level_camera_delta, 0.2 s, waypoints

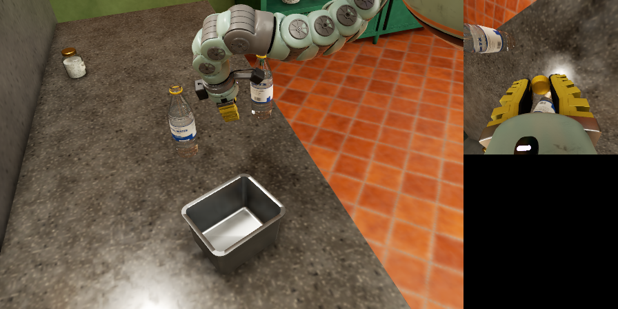R -31 489 693, 18 93 33, 10 32 -94, 25. Camera 1420, -4 68 73, 100 5 0

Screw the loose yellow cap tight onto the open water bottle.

R486485475508464495481
